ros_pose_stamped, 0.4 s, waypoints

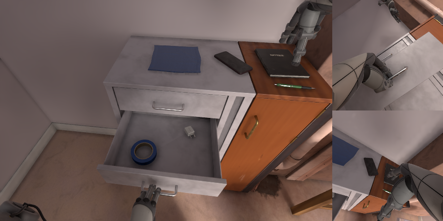R 587 -263 469, -1 0 -100, 98 -22 -1, 104, tips 9 -10 133, 26 112 135, 7 113 135, -11 43 72. L 309 68 61, 80 -9 -59, -59 6 -81, 5, tips 17 -41 134, 25 -63 135, 7 -62 135, -11 -47 60. Camera 133 8 684, 67 8 -74, 12 -99 0
right_pose: {position: {x: 0.5865, y: -0.2627, z: 0.4692}, orientation: {x: -0.781, y: -0.624, z: 0.002, w: 0.003}}
right_gripper: {position: 0.1037}
right_thumb: {thumb_x: 0.0087, thumb_y: -0.0101, thumb_z: 0.1330}
right_index: {index_x: 0.0259, index_y: 0.1122, index_z: 0.1349}
right_middle: {middle_x: 0.0065, middle_y: 0.1127, middle_z: 0.1353}
right_ring: {ring_x: -0.0112, ring_y: 0.0433, ring_z: 0.0720}
left_pose: {position: {x: 0.3086, y: 0.0677, z: 0.0612}, orientation: {x: -0.594, y: 0.665, z: -0.338, w: 0.299}}
left_gripper: {position: 0.0050}
left_thumb: {thumb_x: 0.0170, thumb_y: -0.0411, thumb_z: 0.1336}
left_index: {index_x: 0.0251, index_y: -0.0631, index_z: 0.1353}
left_middle: {middle_x: 0.0066, middle_y: -0.0615, middle_z: 0.1350}
left_ring: {ring_x: -0.0106, ring_y: -0.0467, ring_z: 0.0603}

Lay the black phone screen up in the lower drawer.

right_pose: {position: {x: 0.7203, y: -0.2306, z: 0.3979}, orientation: {x: -0.893, y: -0.450, z: -0.004, w: -0.002}}
right_thumb: {thumb_x: 0.0088, thumb_y: -0.0099, thumb_z: 0.1331}
right_ring: {ring_x: -0.0109, ring_y: 0.0432, ring_z: 0.0716}
left_pose: {position: {x: 0.3090, y: 0.0686, z: 0.0614}, orientation: {x: -0.594, y: 0.665, z: -0.338, w: 0.300}}
left_gripper: {position: 0.0000}
left_thumb: {thumb_x: 0.0150, thumb_y: -0.0562, thumb_z: 0.1279}
left_index: {index_x: 0.0242, index_y: -0.0563, index_z: 0.1326}
left_middle: {middle_x: 0.0063, middle_y: -0.0538, middle_z: 0.1317}
left_ring: {ring_x: -0.0110, ring_y: -0.0461, ring_z: 0.0604}
